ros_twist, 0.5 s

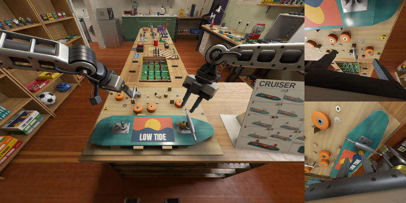R 410 -152 149, -19 26 -95, -75 -66 -3, 35. L 479 151 170, 45 -14 -88, 31 95 0, 110. Base. Head 0 45. Camera 121 0 469, 71 0 -71, 0 -100 0

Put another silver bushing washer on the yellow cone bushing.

right_twist: {linear: {x: 0.144, y: -0.060, z: -0.155}, angular: {x: -0.16, y: -0.17, z: 1.16}}
right_gripper: {position: 0.035}
left_twist: {linear: {x: 0.000, y: 0.000, z: 0.000}, angular: {x: 0.00, y: 0.00, z: 0.00}}
left_gripper: {position: 0.110}
cmd_vel: {linear: {x: 0.000, y: 0.000}, angular: {z: 0.000}}
head: {pan: 0.00, tilt: 0.00}
